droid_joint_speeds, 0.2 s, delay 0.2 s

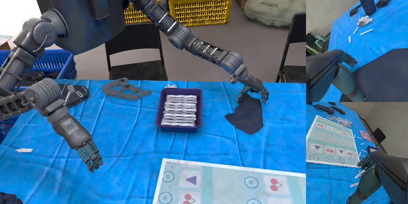R joints 8 60 9 118 56 -83 20, 499 -426 249, 0 0 -100, 100 0 0, 96, tips 15 -12 123, 21 106 124, 4 106 125, -13 107 122. L joints 33 21 -24 75 2 -76 53, 666 321 30, -1 -1 -100, -81 -58 1, 96, tips 15 13 123, 23 -106 124, 7 -106 125, -10 -40 66. Torso joints 216. Camera 1074 -655 937, -55 51 -66, 73 68 -9

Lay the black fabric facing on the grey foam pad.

[-0.01, 0.00, 0.01, 0.00, 0.00, 0.00, -0.01, 0.00, 0.000, 0.000, 0.000, 0.000, 0.000, 0.000, 0.000, 0.000, 0.000, 0.000, 0.000, 0.000, -0.02, -0.02, -0.01, -0.07, -0.03, 0.08, 0.03, 0.00, 0.000, 0.000, 0.000, 0.000, 0.000, 0.000, 0.000, 0.000, 0.000, 0.000, 0.000, 0.000, 0.000]
